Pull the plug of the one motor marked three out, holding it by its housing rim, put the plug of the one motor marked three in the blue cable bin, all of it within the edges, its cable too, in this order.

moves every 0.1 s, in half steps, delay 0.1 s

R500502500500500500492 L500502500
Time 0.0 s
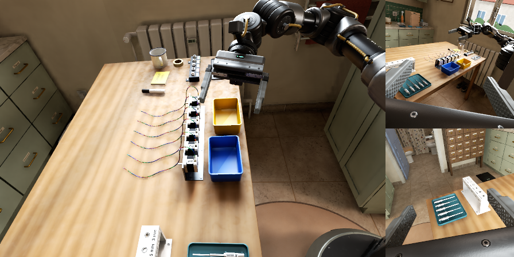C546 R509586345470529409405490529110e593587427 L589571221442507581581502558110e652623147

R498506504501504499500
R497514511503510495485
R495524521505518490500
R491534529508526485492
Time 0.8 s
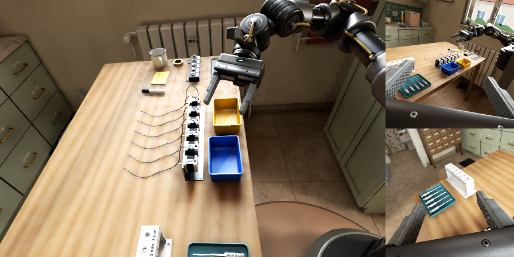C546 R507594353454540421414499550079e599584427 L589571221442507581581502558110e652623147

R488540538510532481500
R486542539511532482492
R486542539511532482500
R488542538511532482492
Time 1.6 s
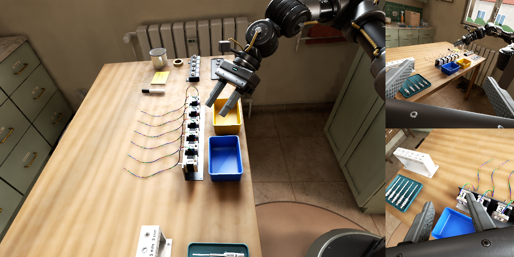C546 R502609368438562452444508583049e602575426 L589571221442507581581502558110e652623147

R488542540510532481500e476472494
R488542540511534482492e473472494
R488542538511532482500
R488540538511532482493
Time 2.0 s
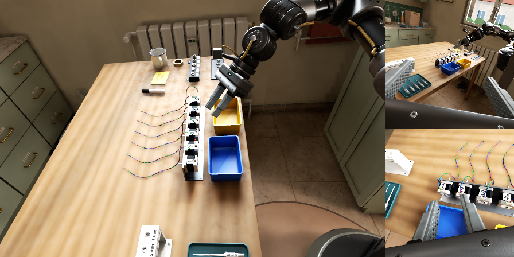C546 R499617376438572470465508593033e598571426 L589571221442507581581502558110e652623147

R489542539511532482500
R488542540511534482500
R489542539509532484500
R489540536509532484500
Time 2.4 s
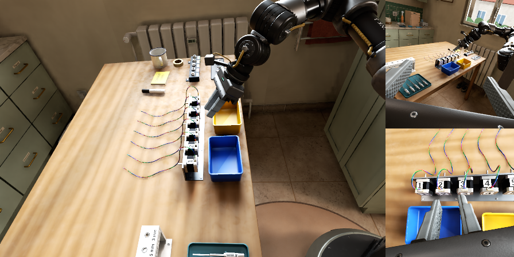C546 R497625383442581488487505599026e590566424 L589571221442507581581502558110e652623147

R491536532508528485500
R493526525508520488500
R495516515505512493500
R500508508
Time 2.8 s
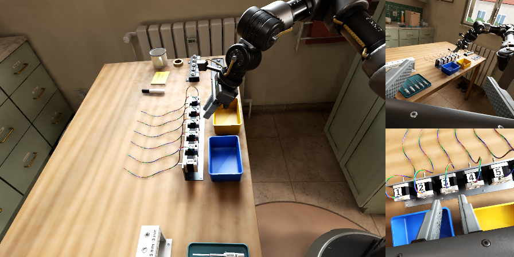C546 R495631389449586501503500600026e582563421 L589571221442507581581502558110e652623147

hold
hold
hold
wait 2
R500504500
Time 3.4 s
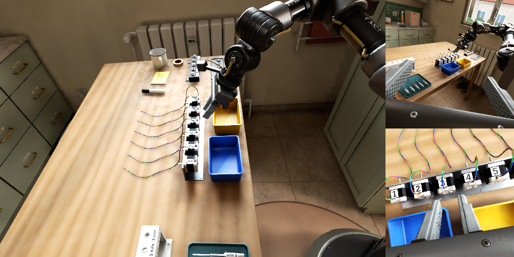C546 R495631389450586503505500600026e580563421 L589571221442507581581502558110e652623147

hold
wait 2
R486518494
R472534490
R460550488
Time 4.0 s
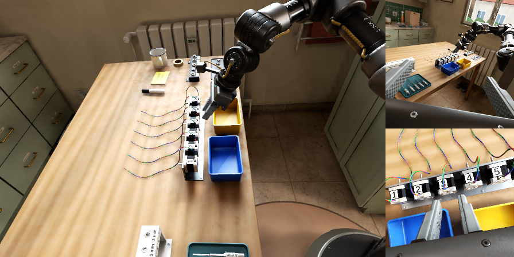C546 R494633389450586502505500600026e579563421 L589571221442507581581502558110e652623147

R457556490
R463552495
R472540498500500500500
R483524502
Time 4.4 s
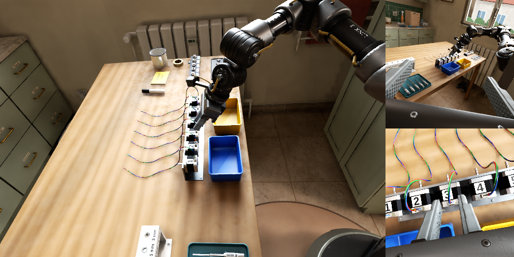C546 R486643387450587502505500600026e570568419 L589571221442507581581502558110e652623147

R493512501
hold
hold
R501504499500500500495
R501510499500500500492
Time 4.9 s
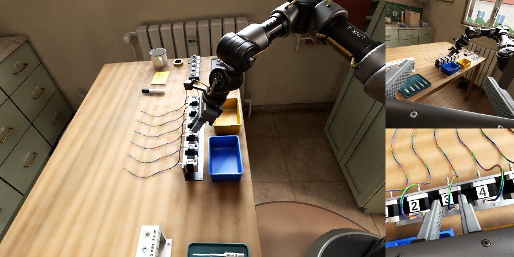C546 R485645387450587502504500600026e568569418 L589571221442507581581502558110e652623147

R501512499
R501510501
hold
hold
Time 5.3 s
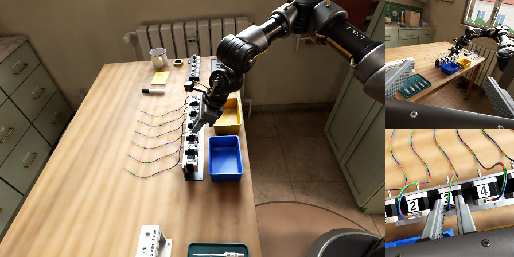C546 R485646387450587502504500600018e568569418 L589571221442507581581502558110e652623147

hold
R500502500500500500497
hold
hold
R501504499
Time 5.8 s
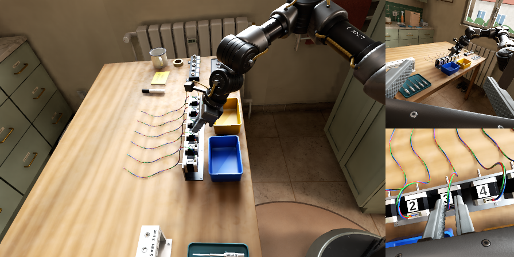C546 R485646387450587502504500600015e568569418 L589571221442507581581502558110e652623147

R501506499
hold
R500504500
hold
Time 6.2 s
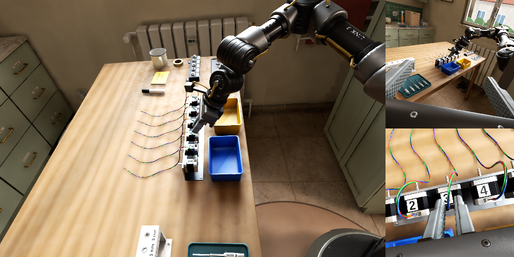C546 R485647387450587502504500600015e568570418 L589571221442507581581502558110e652623147

R500504500500500500494
hold
R500502500500500500494
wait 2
R500502500500500500494
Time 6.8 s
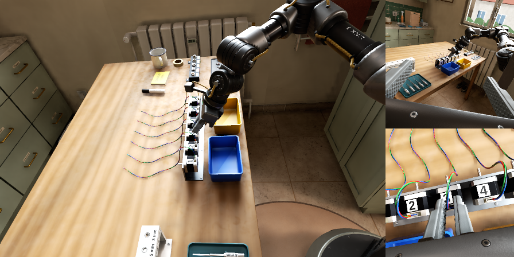C546 R485647387450587502505500600013e568570418 L589571221442507581581502558110e652623147

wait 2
R500500500
R500498500
R500494500
R500492500
R500490500
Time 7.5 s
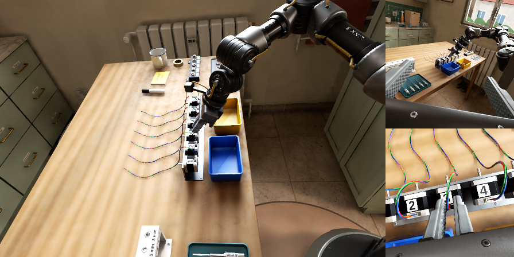C546 R485647387451587502504500600013e568570418 L589571221442507581581502558110e652623147

R500490500
R500490500
R500494500
R500496500
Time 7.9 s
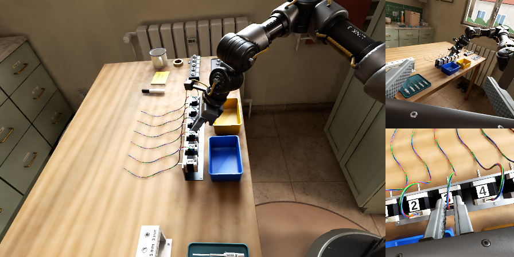C546 R485645387450587502505500600013e568569418 L589571221442507581581502558110e652623147

R500492500
R501486501
R503484500
R501488501
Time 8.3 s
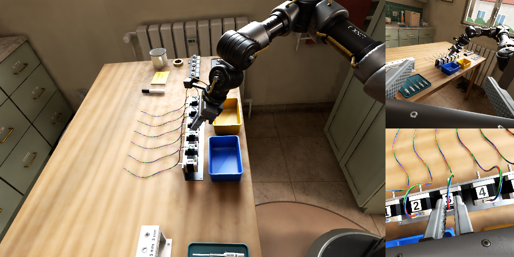C546 R485643387450587502505500600013e569568418 L589571221442507581581502558110e652623147

R500496500
hold
hold
R499480499e504498502
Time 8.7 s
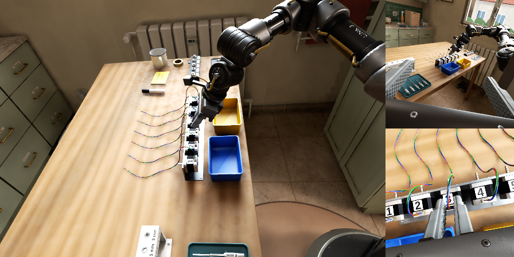C546 R485641387450587502505500600013e569568418 L589571221442507581581502558110e652623147

R497452500e503496500
R497420500
R499400501e506460492
R499386501e512424481
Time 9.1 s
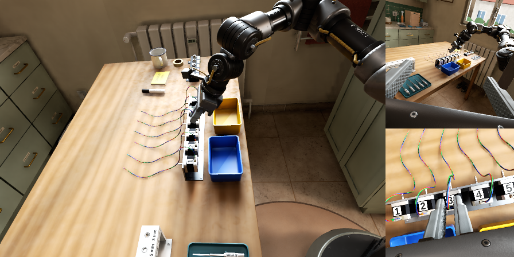C546 R484632387450587502504500600013e569567418 L589571221442507581581502558110e652623147

R500382500e516406473
R500382497e523392463
R501382499e525400462
R504384499
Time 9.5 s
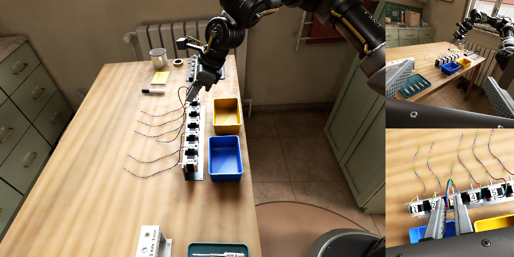C546 R484610387450587503505500600013e572551414 L589571221442507581581502558110e652623147

R510384499
R514384501
R521388497
R539398489499500499500
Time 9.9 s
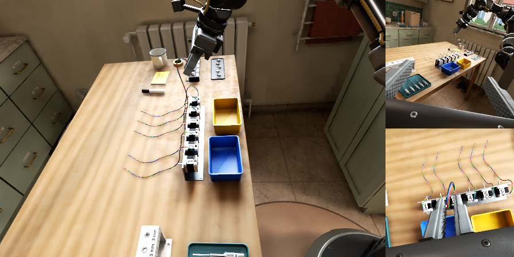C546 R486586387450587502505500600013e577537407 L589571221442507581581502558110e652623147

R555412480500500497500
R568436471
R573460459500498497500
R569492452499498496500
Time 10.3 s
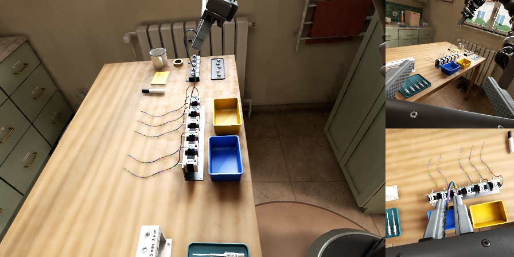C546 R495568384451587503505499600013e585526401 L589571221442507581581502558110e652623147

R563514447
R554530449499500496500
R544538453
R535540461
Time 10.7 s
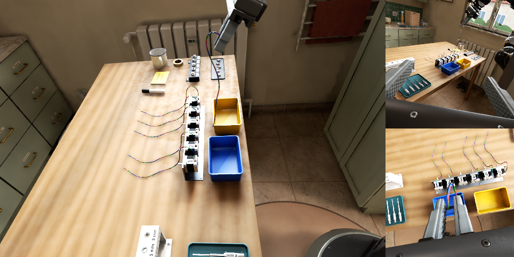C546 R508568374452588502504499600013e592525402 L589571221442507581581502558110e652623147

R526536469
R515522481
hold
hold
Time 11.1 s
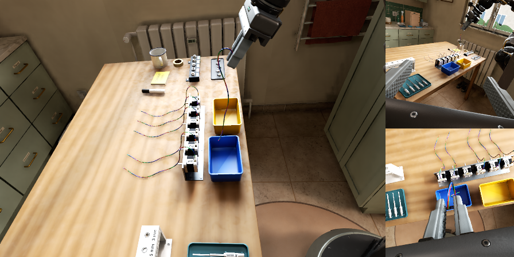C546 R513574368453588502504500600013e593527404 L589571221442507581581502558110e652623147

hold
hold
hold
hold
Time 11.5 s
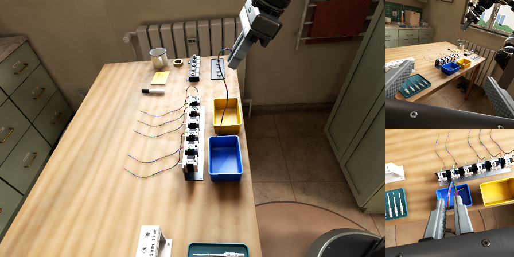C546 R513575367453588502504500600013e593527404 L589571221442507581581502558110e652623147

hold
hold
hold
hold
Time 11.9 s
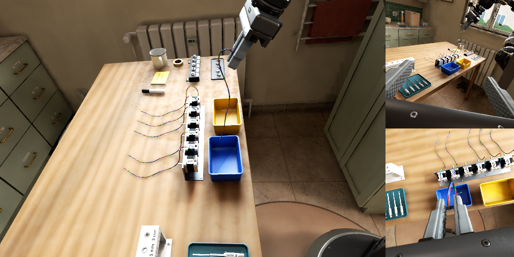C546 R513575367453588502504500600013e593527404 L589571221442507581581502558110e652623147

hold
hold
hold
hold
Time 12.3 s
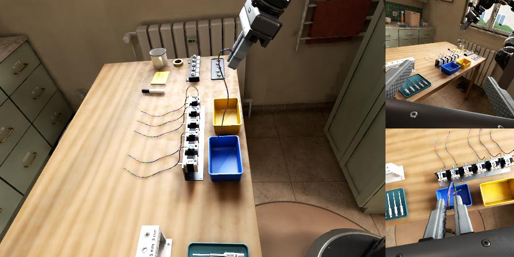C546 R513575367453588502504500600013e593527404 L589571221442507581581502558110e652623147

hold
hold
hold
R498526507e506500500
R495550515500498500500e508506506
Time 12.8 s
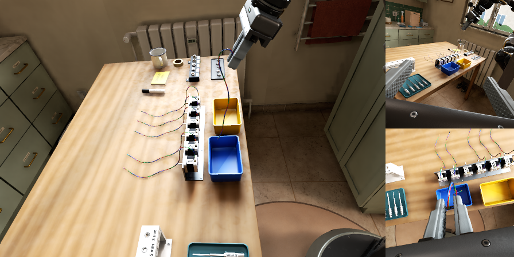C546 R513575367453588502504500600013e593527404 L589571221442507581581502558110e652623147

R492570518e499522517
R488580513
R483586502
R478584490
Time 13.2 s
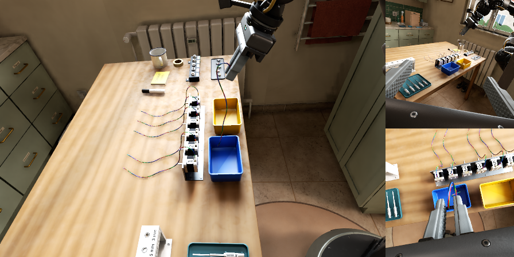C546 R512586370453588501503500600013e592532407 L589571221442507581581502558110e652623147

R473578476
R469574466
R467568457
R470566452
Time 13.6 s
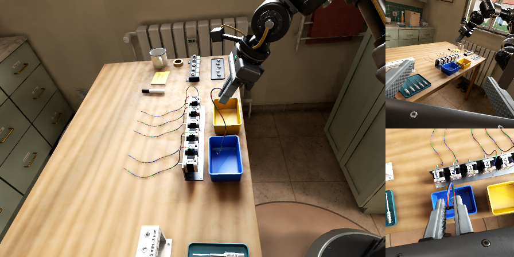C546 R507601367453588501503500600013e581538409 L589571221442507581581502558110e652623147

R477568456500500500500
R482576468
R487582488
R490584504
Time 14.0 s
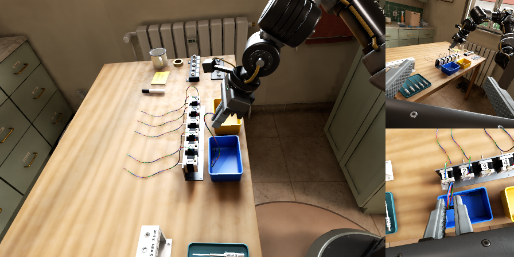C546 R501615358454589502503500600013e567542407 L589571221442507581581502558110e652623147

R496582520
R504580531
R514576536
R524576533
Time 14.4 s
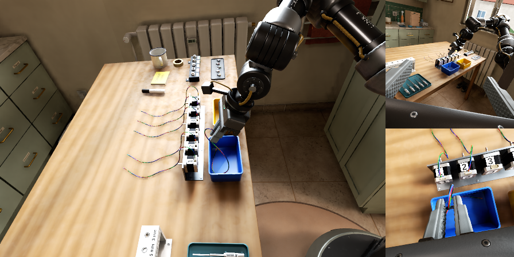C546 R500631361454589501503500600013e562552410 L589571221442507581581502558110e652623147

R528578526
R530578519
R528574510
R525568501
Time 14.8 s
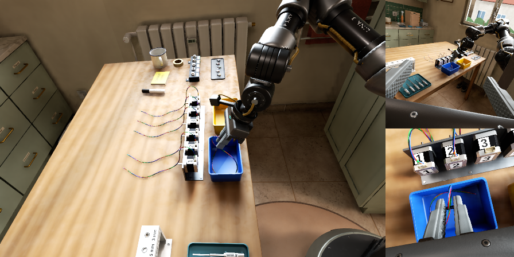C546 R505645366453588502503500600013e564558413 L589571221442507581581502558110e652623147

R521562497
R517556495
R513548496
R509538495
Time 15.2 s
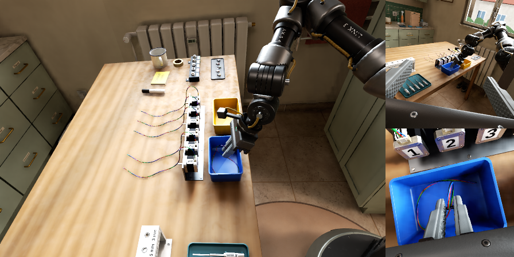C546 R509657366453588502503500600013e562563414 L589571221442507581581502558110e652623147

R504524499
hold
hold
hold
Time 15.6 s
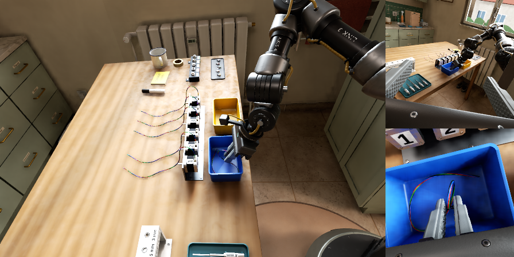C546 R510663366454589502503500600013e560566414 L589571221442507581581502558110e652623147

R500502500500500500540
R500502500500500500540
R500502500500500500540
R500502500500500500540
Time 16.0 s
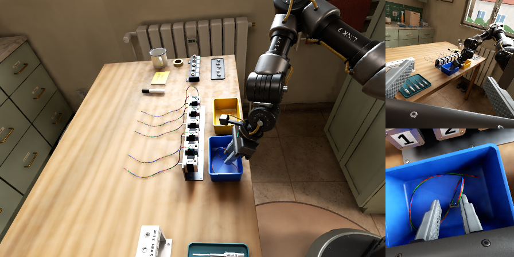C546 R510662366453589502503500600035e560566414 L589571221442507581581502558110e652623147

R501502499500500500537
hold
hold
hold
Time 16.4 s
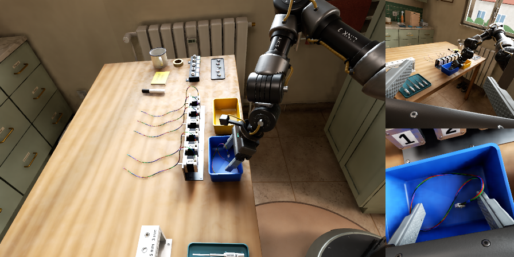C546 R510662366453589502503500600080e559566413 L589571221442507581581502558110e652623147

R501500501
R503484500
R504462499
R507444496
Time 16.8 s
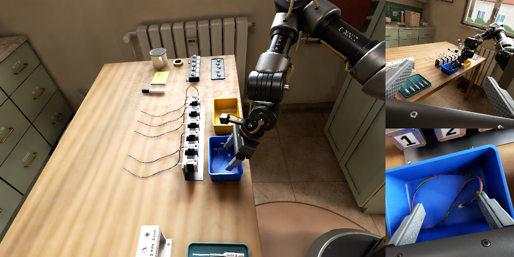C546 R511660366454589502503500600080e560565414 L589571221442507581581502558110e652623147

R507434496
R506428495500500497500
R506422495
R507418496499500496500
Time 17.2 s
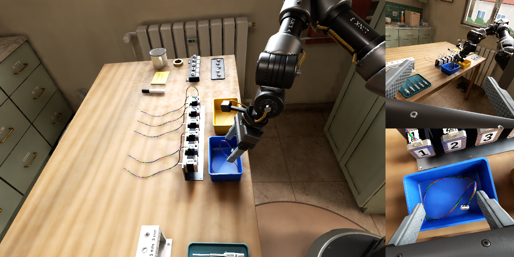C546 R512647365454589502503500600080e564558413 L589571221442507581581502558110e652623147

R507416496499500496500
R506430497500500494500
R504450499500500494500
R500474500
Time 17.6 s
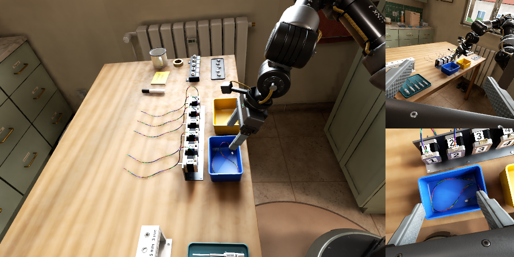C546 R513631364457590502503500600080e571547411 L589571221442507581581502558110e652623147

hold
hold
hold
hold
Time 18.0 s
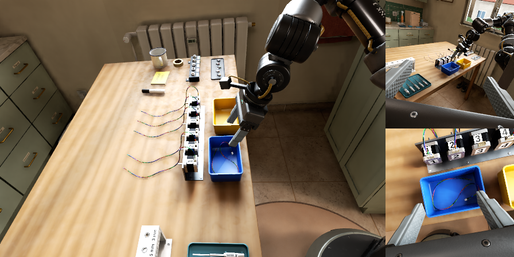C546 R513629364458591501503500600080e573545411 L589571221442507581581502558110e652623147

hold
hold
hold
hold
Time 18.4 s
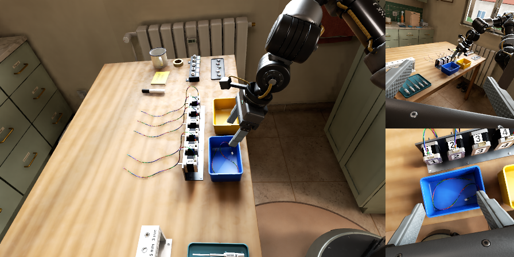C546 R513629364458591501503500600080e573545411 L589571221442507581581502558110e652623147

hold
hold
hold
hold
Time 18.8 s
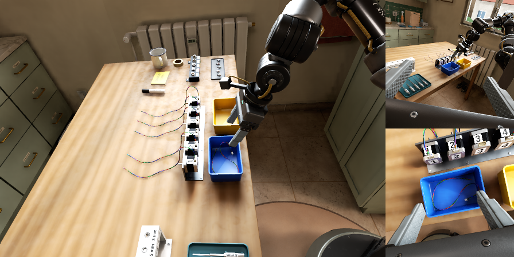C546 R513629364458591501503500600080e573545411 L589571221442507581581502558110e652623147

hold
hold
hold
hold
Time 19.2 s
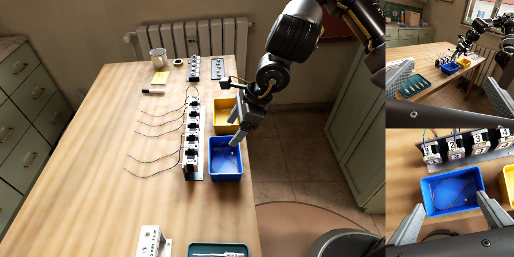C546 R513629364458591501503500600080e573545411 L589571221442507581581502558110e652623147

done
